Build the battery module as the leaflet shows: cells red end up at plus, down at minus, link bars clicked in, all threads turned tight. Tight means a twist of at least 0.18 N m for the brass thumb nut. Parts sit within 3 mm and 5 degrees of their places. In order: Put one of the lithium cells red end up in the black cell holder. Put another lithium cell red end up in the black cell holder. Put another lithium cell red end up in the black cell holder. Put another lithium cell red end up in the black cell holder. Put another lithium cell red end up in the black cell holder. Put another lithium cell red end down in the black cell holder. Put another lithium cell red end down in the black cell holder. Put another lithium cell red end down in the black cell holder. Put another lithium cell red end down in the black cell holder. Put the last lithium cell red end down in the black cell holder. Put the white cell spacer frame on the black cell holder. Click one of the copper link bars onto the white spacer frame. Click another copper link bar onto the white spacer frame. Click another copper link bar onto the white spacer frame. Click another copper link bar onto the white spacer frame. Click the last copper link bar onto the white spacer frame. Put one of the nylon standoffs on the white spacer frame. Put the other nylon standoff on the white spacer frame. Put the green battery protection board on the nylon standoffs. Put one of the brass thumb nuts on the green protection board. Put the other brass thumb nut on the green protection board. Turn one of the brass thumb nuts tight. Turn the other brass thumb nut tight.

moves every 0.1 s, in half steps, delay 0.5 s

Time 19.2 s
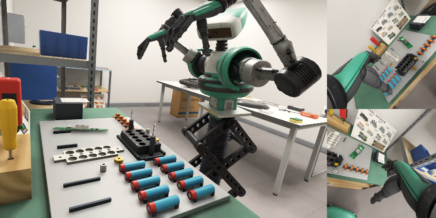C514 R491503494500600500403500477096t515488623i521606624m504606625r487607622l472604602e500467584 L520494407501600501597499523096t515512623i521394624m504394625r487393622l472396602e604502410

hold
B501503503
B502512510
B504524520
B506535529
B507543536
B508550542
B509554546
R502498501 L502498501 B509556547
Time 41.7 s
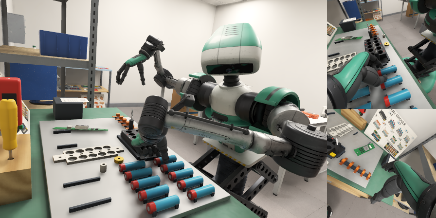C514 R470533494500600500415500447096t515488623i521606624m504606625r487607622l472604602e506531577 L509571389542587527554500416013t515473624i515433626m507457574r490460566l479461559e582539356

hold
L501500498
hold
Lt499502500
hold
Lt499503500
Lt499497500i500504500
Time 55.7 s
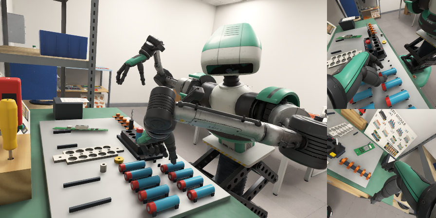C514 R470533494501600500415500447096t515488623i521606624m504606625r487607622l472604602e505531576 L514566381544587523552496415013t515473624i515433626m507457574r490460566l479461559e585534355

L502506500
L502514501498498499500
L500518502
L500520500
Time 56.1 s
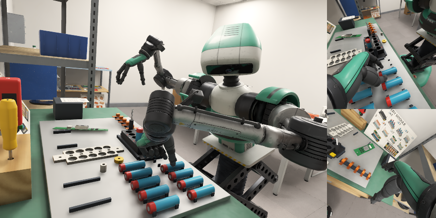C514 R470533494500600500415500447096t515488623i521606624m504606625r487607622l472604602e505531576 L514567381544587523552496415013t515473624i515433626m507457574r490460566l479461559e585534355

L500516500
L500512500
hold
hold
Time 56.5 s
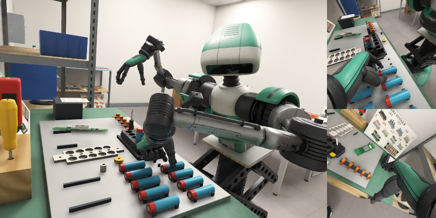C514 R470533494500600500415500447096t515488623i521606624m504606625r487607622l472604602e505531576 L514570381545587523553495415013t515473624i515433626m507457574r490460566l479461559e585535355

hold
Lt500497500i500504500
L502500500t500496500i500505500
Lt500496500i500505500
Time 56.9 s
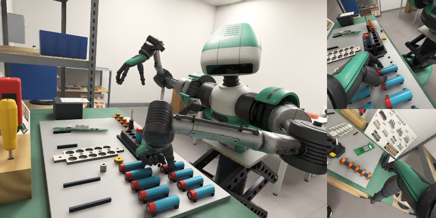C514 R470533494500600500415500447096t515488623i521606624m504606625r487607622l472604602e505531576 L514572381545586523553495415013t515473624i515433626m507457574r490460566l479461559e585537355

Lt500496500i500501500
Lt500499500i500504499
Lt501492498i502511497m500500499r500500499l500500499
Lt501485495i503518494m500500497r500500497l500500497
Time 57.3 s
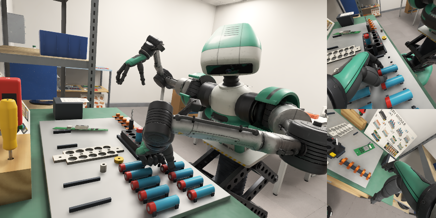C514 R470533494500600500415500447096t515488623i521606624m504606625r487607622l472604602e505531576 L514572381545586523553495415009t515470624i515435626m507457574r490460566l479461559e585537355

Lt502482493i504521492l501500497
L500498500m500500497r500500497
L500496502500500498500t501482494i503521493m500500497r500500497l501499498
L502486501t501482494m500500497l500500498
L502466500498500500500m500500497r500500497l500500498
L502442500m500500497r500500497l500500498
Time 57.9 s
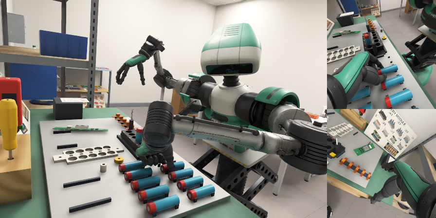C514 R470533494500600500415500447096t515488623i521606624m504606625r487607622l472604602e505531576 L514572381545586523553495415006t515468624i516437625m507457571r490460563l479461557e585537355

L500420500500500500500e495466505
L499404502500500500500m500500497r499499498l500499498e492458508
L496390509495500505500e486454510
L488396519489500515500e494456510
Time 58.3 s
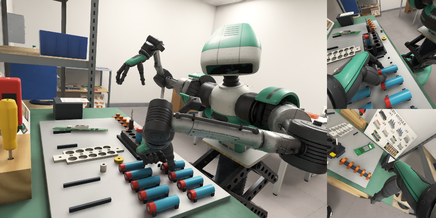C514 R470533493501600500415500447096t515488623i521606624m504606625r487607622l472604602e505531576 L514569381545586522553494415006t515468624i515438626m507457568r491460560l479460555e585535355

L479426538479498532500m500499498r500499499l500499499e511460503
L470460555470498545500
L468484560467500550500
L468496560468500551500r500499499
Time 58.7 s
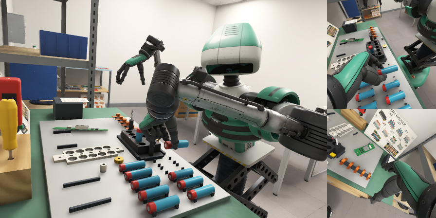C514 R470533493500600500415500447096t515488623i521606624m504606625r487607622l472604602e506531577 L514549381543588521553494415006t515468624i515438626m507456565r490459558l479459552e583527356

L466498560468498551500
L466498560466498552500e522488497
L468500560466500552500e517482502
L468502560468500551500
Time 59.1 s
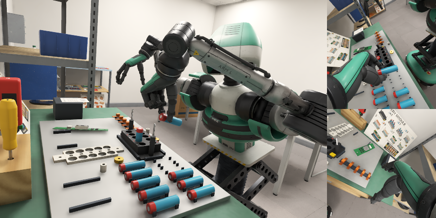C514 R470533494500600500415500447096t515488623i521606624m504606625r487607622l472604602e506531577 L507539391515599502555493417006t515468624i515438626m507455563r490458557l478458551e587521356

L466504560468498551500
L466506560466500552500
L464510563466500552500
L467522558469500549500
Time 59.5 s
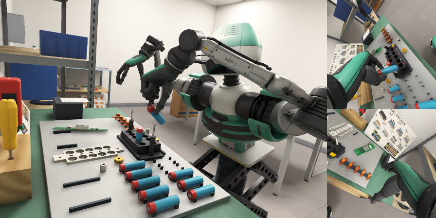C514 R470533494501600500415500447096t515488623i521606624m504606625r487607622l472604602e506531577 L498539403478595477558494419006t515468624i515438626m507455563r490458556l478458551e590518356

L476546543476500537500
L486562526485502524500
L493558512e485528498
L499544504e493520498
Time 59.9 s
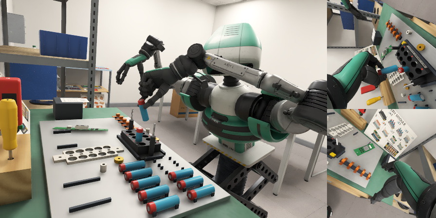C514 R470533494500600500415500447096t515488623i521606624m504606625r487607622l472604602e506531576 L489540415446571455561496420006t515468624i515438626m507455563r490458556l478458551e587515357

L502526501e498512499
L502514500e500508498
L500506498e500502500
hold
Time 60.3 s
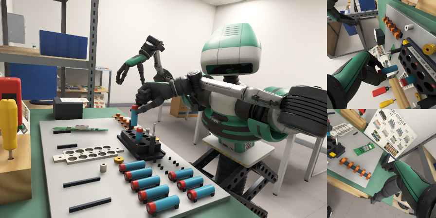C514 R470533493500600500415500447096t515488623i521606624m504606625r487607622l472604602e506531577 L485550421433553449560499420006t515468624i515438626m507455563r490458556l478458551e581520358

hold
hold
L502500500500500502500
L502502500500500506500
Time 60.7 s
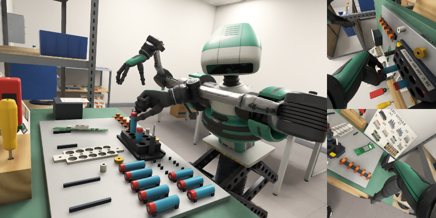C514 R470533494501600500415500447096t515488623i521606624m504606625r487607622l472604602e506531577 L485554422433553449560499420006t515468624i515438626m507455563r490458556l478458551e581522358

L502504501498500509500
L502506501
L500506500
L500508500
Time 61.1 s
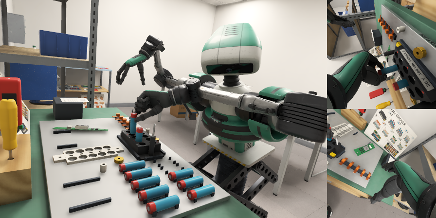C514 R470533494500600500415500447096t515488623i521606624m504606625r487607622l472604602e506531577 L485554421433553449560499420006t515468624i515438626m507455563r490458556l478458551e581522358

L500510500
L500510500
L500510500
L500510500
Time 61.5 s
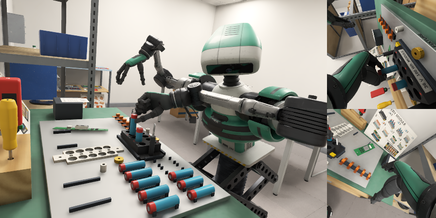C514 R470533494500600500415500447096t515488623i521606624m504606625r487607622l472604602e506531577 L485555421431550448560501420006t515468624i515438626m507455563r490458556l478458551e581524357

L502510501
L502510501
L500510500
L500510500
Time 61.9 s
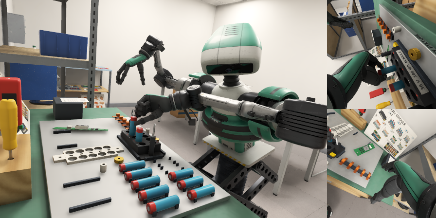C514 R470533494500600500415500447096t515488623i521606624m504606625r487607622l472604602e506531577 L485558421431550448560501420006t515468624i515438626m507455563r490458556l478458551e581525357

L500510500
L500510500
L500510500
hold
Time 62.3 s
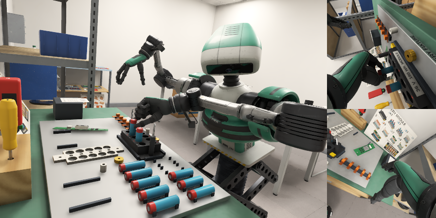C514 R470533494500600500415500447096t515488623i521606624m504606625r487607622l472604602e506531577 L485560422431550448560501420006t515468624i515438626m507455563r490458556l478458551e581527357

hold
Lt502483494i503518493
Lt501492498i501508498
Lt500501500i500499500
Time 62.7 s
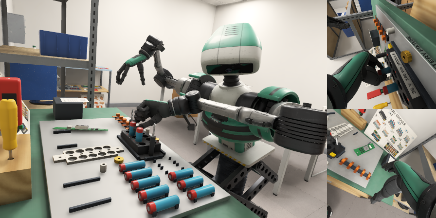C514 R470533494500600500415500447096t515488623i521606624m504606625r487607622l472604602e506531577 L485562422431550448560501420006t515468624i515438626m507455563r490458556l478458551e580528357

Lt500501500
Lt500502500i500499500
Lt500502500i500498500
Lt501503500i500497500
hold
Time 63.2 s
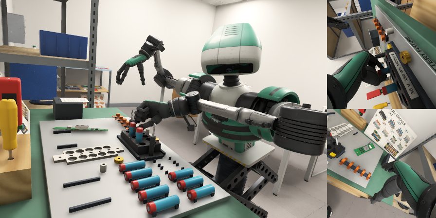C514 R470533494500600500415500447096t515488623i521606624m504606625r487607622l472604602e506531577 L485563422431550448560501420009t515470624i515437626m507455563r490458556l478458551e580529357

Lt500501500m500500503r500500503l500501501
Lm500502507r500501504l501503503
Lm499501509r500503504l501502505
L502484500i500500499r500501505l500501503
L502460500m499499504l500500502
L501436498m500500502r500500504l500500502e509458504
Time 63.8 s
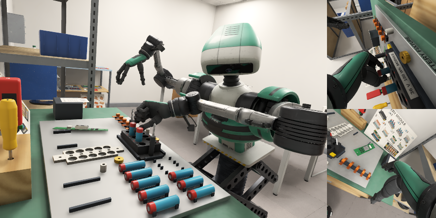C514 R470533494500600500415500447096t515488623i521606624m504606625r487607622l472604602e506531577 L485563422431550448560501420014t515473624i515434626m507455563r490458556l478458551e580529357

L503416495501500498500m500500502r500500502
L516424473512500481500m500500502r500500502
L532444449523500461500r500500502l500500502
L541466434531502453500
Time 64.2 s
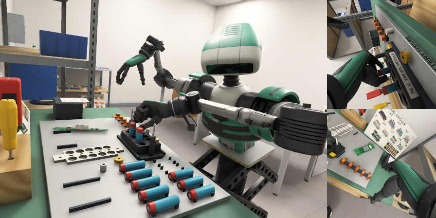C514 R470533494500600500415500447096t515488623i521606624m504606625r487607622l472604602e506531577 L485560421431550448560501420013t515473624i515433625m506457571r490460562l478461556e581527357

L543486432535502450500
L540498430534502448500l501500501
L540500430534502448500
L540502430534502448500
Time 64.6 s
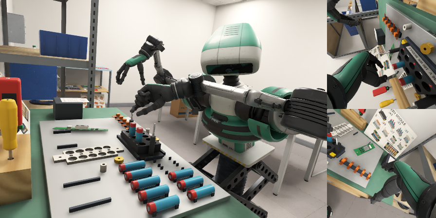C514 R470533494501600500415500447096t515488623i521606624m504606625r487607622l472604602e506531577 L488545417436560451560499420013t515473624i515433625m506457574r490459565l478461557e589517356

L542504430534502446500
L542506430534502446500e490504500
L540506428534502446500
L540508428534502446500
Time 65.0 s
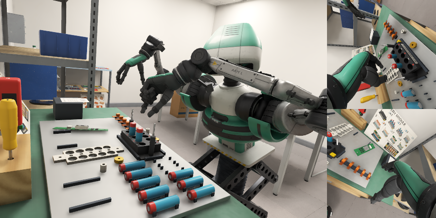C514 R470533494500600500415500447096t515488623i521606624m504606625r487607622l472604602e506531577 L497543403464588470559497419013t515473624i515433625m506457574r490460566l479461559e597519354

L540514430533502444500
L537534435531502449500
L533560444526502456500
L522576464515502469500e484528500
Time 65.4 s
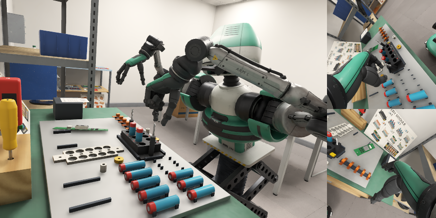C514 R470533494500600500415500447096t515488623i521606624m504606625r487607622l472604602e506531577 L508543389500600495556496417013t515473624i515433625m506457574r490460566l479461560e595521354

L509578485505500486500e501524498
L503568497e503522495
L502556500
L500538502
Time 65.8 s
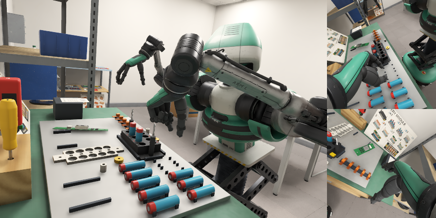C514 R470533494500600500415500447096t515488623i521606624m504606625r487607622l472604602e506531577 L517548375536591519553497415013t515473624i515433625m506457574r490460566l479461560e589526354

L500520500
L500508500
hold
hold
